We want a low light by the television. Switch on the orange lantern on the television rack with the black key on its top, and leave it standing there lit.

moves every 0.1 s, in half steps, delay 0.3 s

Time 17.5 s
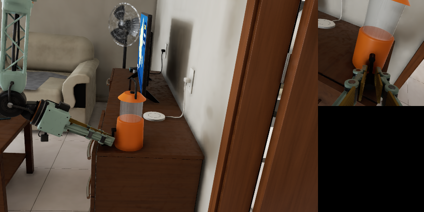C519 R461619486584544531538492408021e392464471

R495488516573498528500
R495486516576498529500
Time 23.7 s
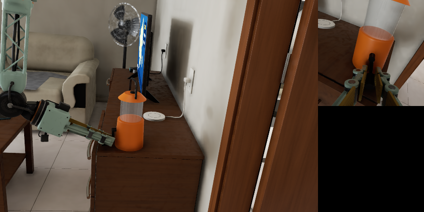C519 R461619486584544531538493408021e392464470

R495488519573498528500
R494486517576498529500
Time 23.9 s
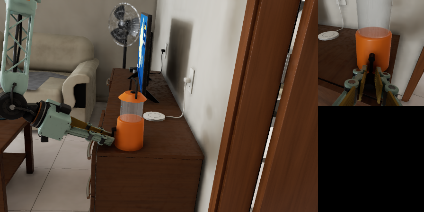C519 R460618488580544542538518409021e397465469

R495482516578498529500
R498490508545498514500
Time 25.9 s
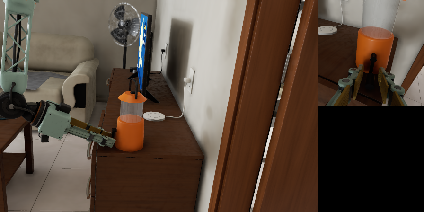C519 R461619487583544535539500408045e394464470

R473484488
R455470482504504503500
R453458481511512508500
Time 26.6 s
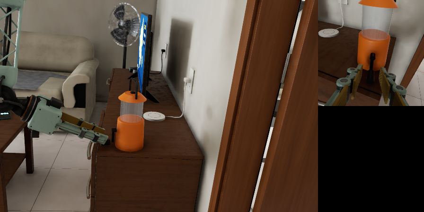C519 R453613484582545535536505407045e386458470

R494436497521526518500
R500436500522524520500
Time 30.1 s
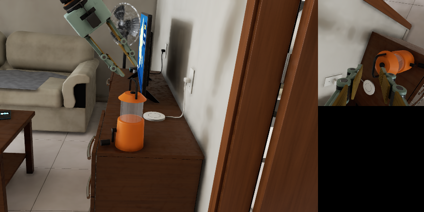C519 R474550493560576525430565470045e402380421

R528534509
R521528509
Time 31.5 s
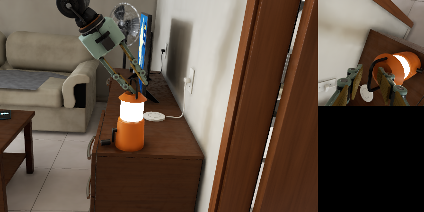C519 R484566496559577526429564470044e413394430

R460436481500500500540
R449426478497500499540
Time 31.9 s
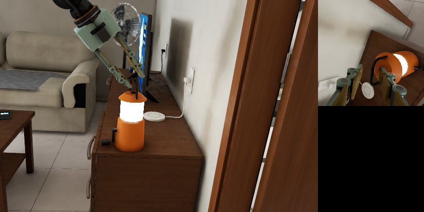C519 R479558494559576526430564470045e409388426

R451434477498502501540
R457444481498502501540
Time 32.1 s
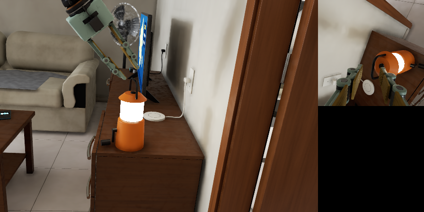C519 R474550492559576526430565469049e404382422

R471462489498502501540
R488484495498500501540
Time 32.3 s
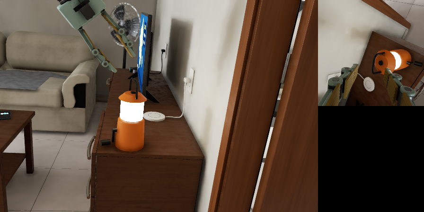C519 R468542489559576527430565470077e399375417

R497500499497500499540
R502502499497500499540
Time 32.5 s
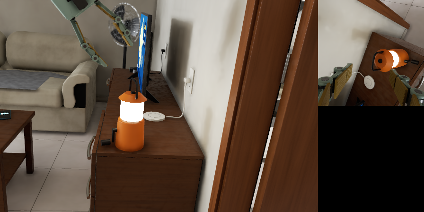C519 R463536487559576526430565470106e394369412

R500500500500500500535
hold
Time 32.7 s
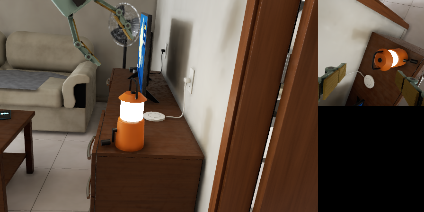C519 R463535487559576526430565470134e393368410

hold
hold
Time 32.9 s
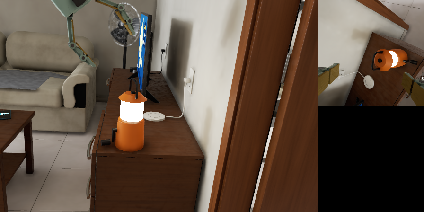C519 R463535487559576526430565469163e393368411

R500502500
hold
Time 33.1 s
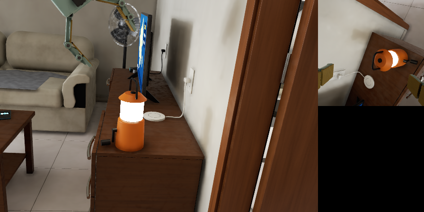C519 R463535487559576526430565469176e393368411

hold
hold
hold
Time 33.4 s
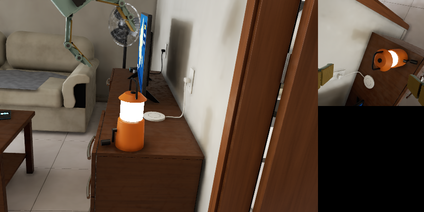C519 R463535487559576526430565469176e393368411

hold
hold
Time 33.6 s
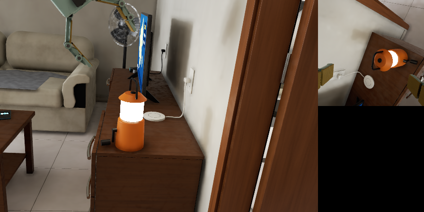C519 R463535487559576526430565469176e393368411

hold
hold
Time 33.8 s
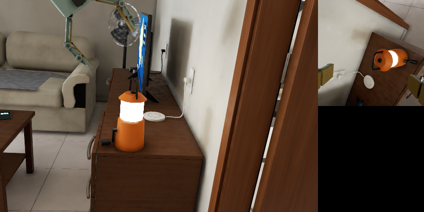C519 R463535487559576526430565469176e393368411

hold
hold
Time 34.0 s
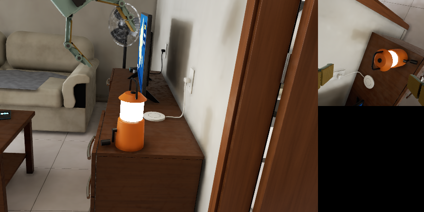C519 R463535487559576526430565469176e393368411

hold
hold
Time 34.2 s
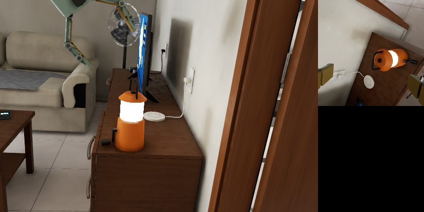C519 R463535487559576526430565469176e393368411

done
